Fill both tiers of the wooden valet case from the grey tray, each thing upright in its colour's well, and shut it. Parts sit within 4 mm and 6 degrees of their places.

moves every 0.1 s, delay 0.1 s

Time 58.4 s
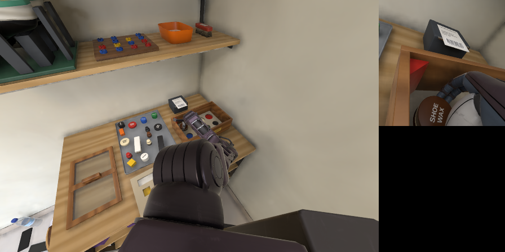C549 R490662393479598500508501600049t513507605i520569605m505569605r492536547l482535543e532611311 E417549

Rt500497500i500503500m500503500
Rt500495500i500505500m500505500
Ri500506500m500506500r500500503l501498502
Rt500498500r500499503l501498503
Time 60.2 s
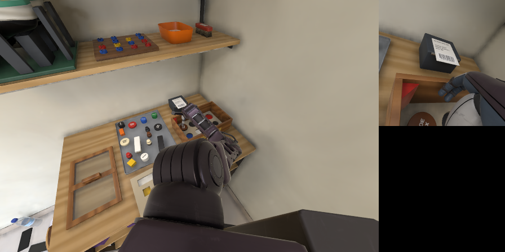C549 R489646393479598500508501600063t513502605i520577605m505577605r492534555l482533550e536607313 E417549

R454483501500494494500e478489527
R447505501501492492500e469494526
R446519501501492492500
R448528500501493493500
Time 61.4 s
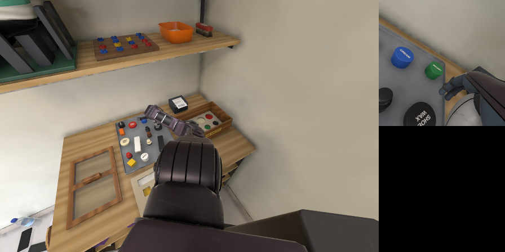C549 R446655394501600500489500599067t513500604i520579605m505579605r492534555l482533550e502605328 E417549

hold
hold
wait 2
R501500498
hold
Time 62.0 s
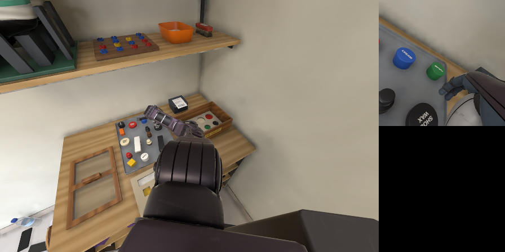C549 R445655394500600500488500599067t513500604i520579605m505579605r492534555l482533550e502605328 E417549

hold
hold
R500510500500507500500
R500520501500513500500
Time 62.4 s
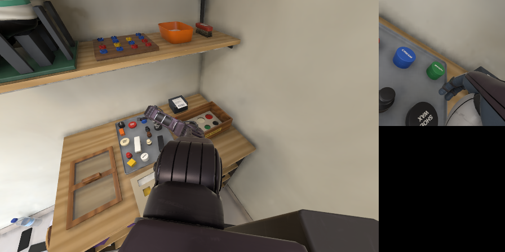C549 R445656394500600500489500599067t513500604i520579605m505579605r492534555l482533550e502605328 E417549

R499526500500512500500
R499522499
R500513499
hold
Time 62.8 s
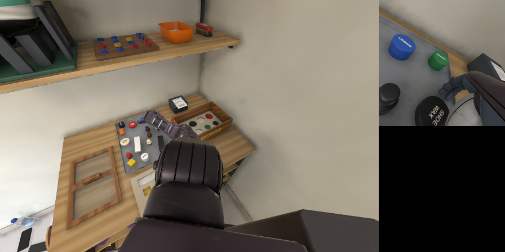C549 R446665394500600500502500600067t513500604i520579605m505579605r492534555l482533550e496607326 E417549

R500500499
Rt500505500i500495500m500495500
hold
Rt500505500i500495500m500495500
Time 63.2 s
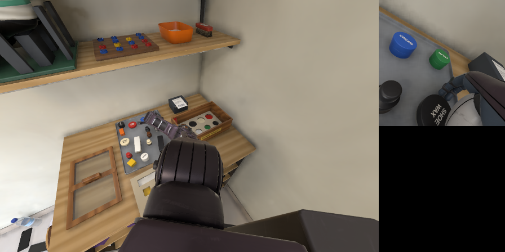C549 R445666395500600500502500600062t513502605i520576605m505576605r492534555l482533550e495608326 E417549

Rt500505500i500495500m500495500
Rt500505500i500495500m500495500
Rt500504500i500495500m500495500
Rt500499500i500499500m500498500
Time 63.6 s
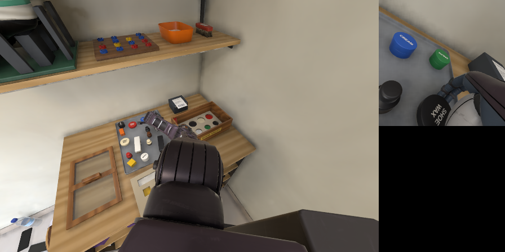C549 R445666395500600500501500600051t513507605i520570605m505570605r492534555l482533550e495608326 E417549

Rt500505500i499498500
Rt500511500i499496500m500496499r500500498l501500498
Rt501516499i499494500m500494499
Rt501514499r500500497
Rt501514499i500492500m500493499l500500498
Ri500492499r500500498
Rr500500498l500500498
hold
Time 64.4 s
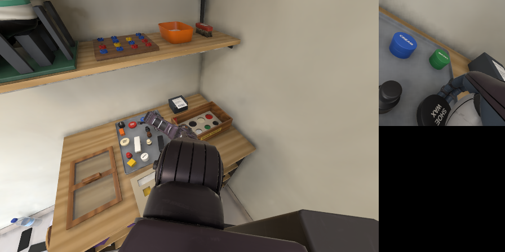C549 R445666395500600500501500600049t513508605i520569605m505570605r492533552l482533547e495608326 E417549

Rr500500498l501501498
R501493499
R502481499
R507468500r500501498l500500498
R513460500500501500500
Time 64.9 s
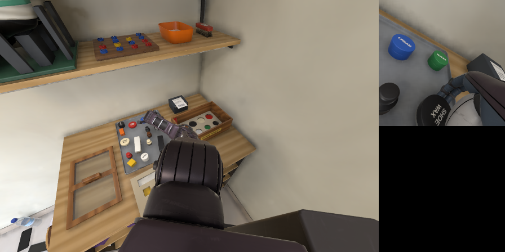C549 R446663395500600500501500600049t513508605i520569605m505570605r492533549l483534545e496607326 E417549

R517457501e524488511
R518459501500502500500e523486510
R516466501r499501499l500501500
R512475500
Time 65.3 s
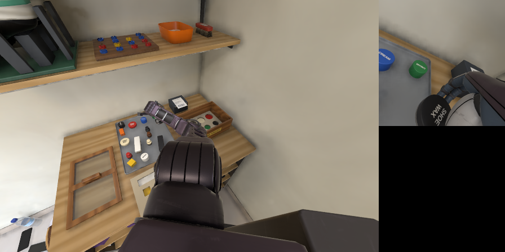C549 R451647395500600500503500600049t513508605i520569605m505570605r492534548l482534543e505603330 E417549

R507484500
R503492499
hold
hold
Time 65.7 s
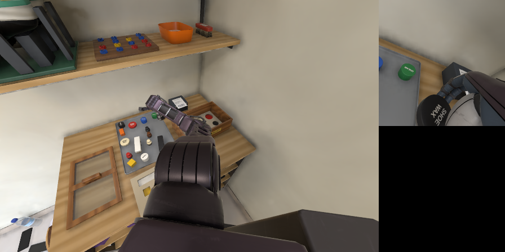C549 R455640396500600500504500600049t513508605i520569605m505570605r491535547l482535543e509601331 E417549

hold
R508490500e510490507
R517481501500501499500e521481511
R533481503500505500500e531477510
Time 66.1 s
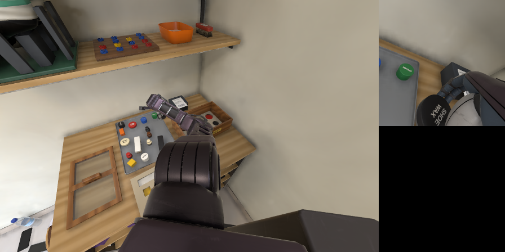C549 R457638396500600500504500600049t513508605i520569605m505570605r491535547l482535543e511600331 E417549

R546488504499510500500e536478504
R554494505499511500500e539477501
R556497506500511499500e538476499
R557500506500511499500e537475497
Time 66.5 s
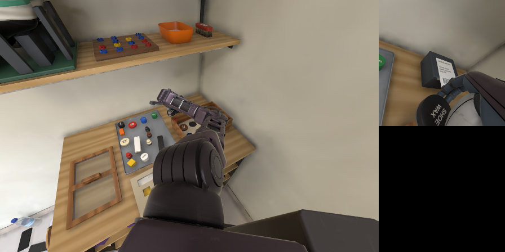C549 R474634398500600499515501599049t513508605i520569605m505570605r491535547l482535543e524591334 E417549

R556501506500511500500e532484492
R554506505500511500500e524496488
R551514505500511499500e517505486
R538530504500508499500e507511489
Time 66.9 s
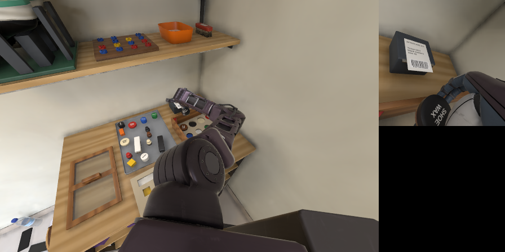C549 R496635401499600499530501595049t513508605i520569605m505570605r491535547l482535543e537585331 E417549

R525543502e499515492
R512548500
R503545499
R499535499
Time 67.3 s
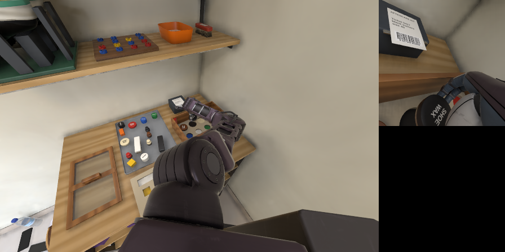C549 R506652402500600499535501594049t513508605i520569605m505570605r491535547l482535543e538591327 E417549

R498524499
R499512499
hold
hold
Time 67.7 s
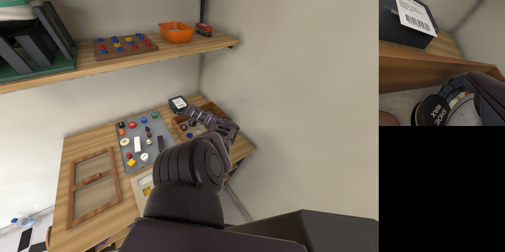C549 R506661402500600499535501594049t513508605i520569605m505570605r491535547l482535543e534595326 E417549

hold
hold
hold
R498499499
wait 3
R499503498499500500500
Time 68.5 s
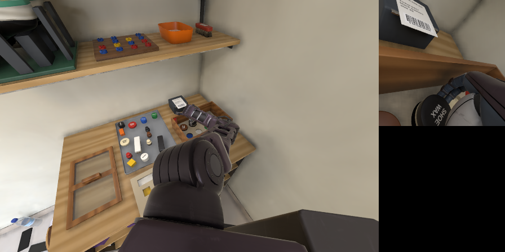C549 R506661402500600499535501594049t513508605i520569605m505570605r491535547l482535543e534595326 E417549

R499507498498500500500t501511499i499495500m500495499r500501500
R499507499t500504500i500498500m500498500
Rt500499500i500501500m500501500r500499500
Rt500497500i500503500m500503500r500499500
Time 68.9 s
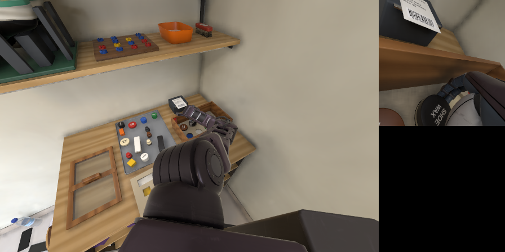C549 R505663402500600497535503594050t513507605i520570605m505570606r491536547l482535543e533596326 E417549

Rt500495500i500505500m500505500
Rt500495500i500506500m500505500r500499503l500500502
Rt500498500i500504500l500499503
Rr500500506l501498505
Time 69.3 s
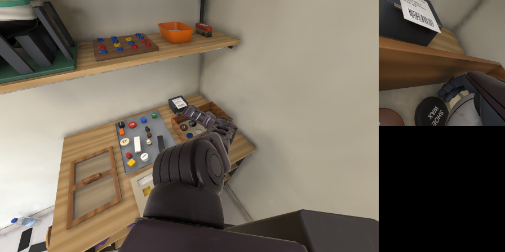C549 R505663402500600497535503594061t513502605i520576605m505575606r492534549l482535544e533596326 E417549

Ri499500500r500500504l500499504
Rr500500503
Rr500500502
Rl500500501
hold
Rr500500501
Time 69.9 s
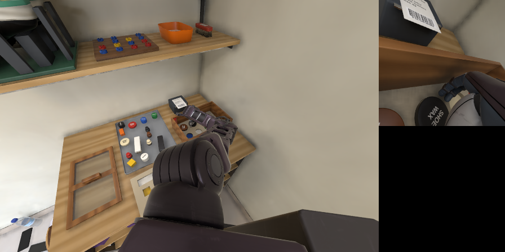C549 R505663402500600497535503594061t513503605i520576605m505576605r492534555l482533549e533596326 E417549

R499492498
R499479498
R499464499
R498451499e516478505
R492445496e514476507
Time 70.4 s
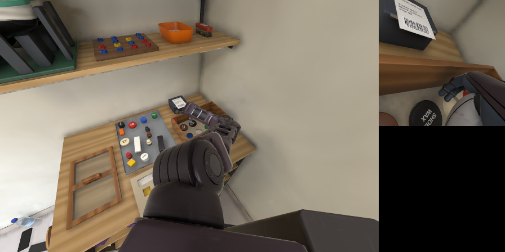C549 R506656402500600497535502594061t513503605i520576605m505576605r492534555l482533549e536594326 E417549

R483446493
R471454489499496500500t500497500i500503500m500503500
R459468485499489500500
R451485482500484500500
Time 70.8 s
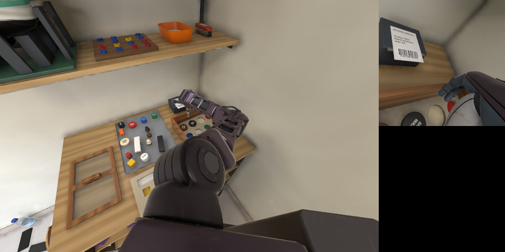C549 R500636400500600497533503594063t513502605i520577605m505577605r492534555l482533549e539586329 E417549

R447499480500483500500e486497510
R445508479500484500500e482498512
R444512479500484501500e478497514
R444514479500485501500e475489518
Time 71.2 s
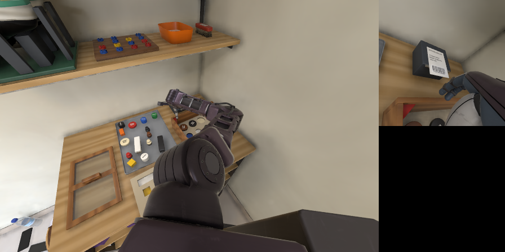C549 R480633392501600497512503599067t512500605i520579605m505579605r492534555l482533549e535584333 E417549

R445514479500486501500e471486519
R444514479500486501500e467488518
R444514479500485501500
R445514479500485501500
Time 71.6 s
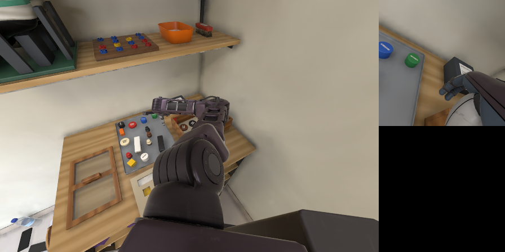C549 R459639384501600498493502600067t512500605i520579605m505579605r492534556l482533549e524580339 E417549

R446514480500486501500
R446514480500486501500
R445514480500485501500
R444514479500485501500
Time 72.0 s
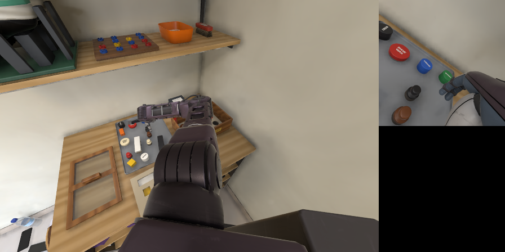C549 R438645377501600498474502596067t512500605i520579605m505579605r492534556l482533549e509582342 E417549

R444514479500485501500
R444514478501485501500
R446514479501486501500
R453512481501488501500
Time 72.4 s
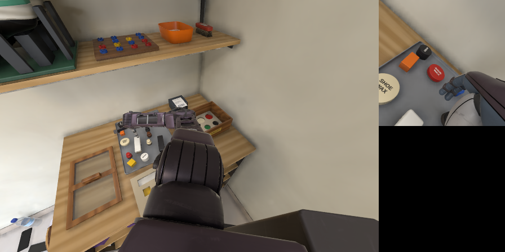C549 R417650369501600499455501589067t512500605i520579605m505579605r492534556l482533549e493594336 E417549

R462509485500490501500
R473507489500492501500
R482504492500495500500
R490502495500497500500
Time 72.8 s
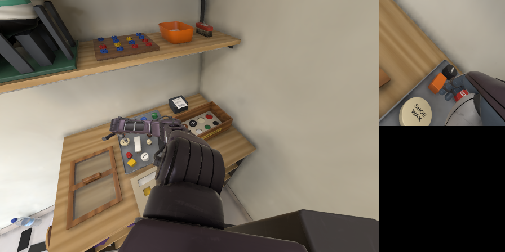C549 R401654364500600499442501582067t512500605i520579605m505579605r492534556l482533549e481599330 E417549

R495500497
hold
R501500499
hold
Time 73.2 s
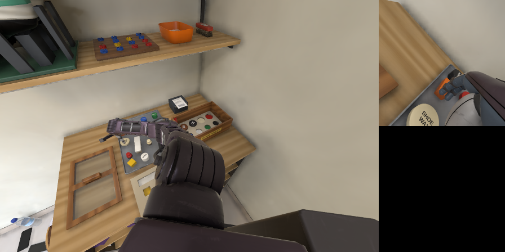C549 R398655362500600499440501580067t512500605i520579605m505579605r492534556l482533549e478599329 E417549

hold
hold
R501499499
R502500499
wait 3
